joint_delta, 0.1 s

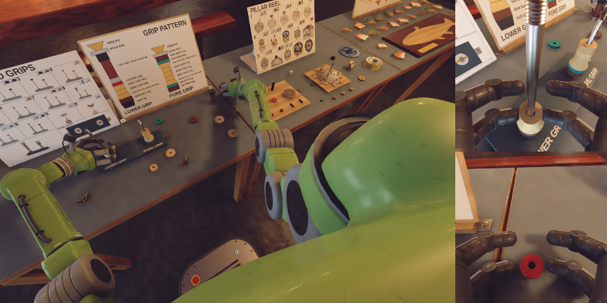R joints 27 24 36 26 53 -43 50, 774 -444 819, 87 0 -49, 0 -100 0, 30, tips 18 -22 131, 18 24 131, -18 25 131, -18 -25 131. L joints 14 -9 71 37 79 -86 46, 655 140 874, 56 -66 -50, -76 -65 0, 21, tips 18 22 129, 18 -15 128, -18 -20 130, -18 20 130. Torso joints 621. Base. Camera 93 -36 1454, 46 -27 -85, -51 -86 0

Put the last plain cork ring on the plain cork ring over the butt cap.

R500506491497503505492485t500506500i500492500m500489500r500511500 L503498504501504492502524t500508503i500484503m500489501r500511501 B500500500
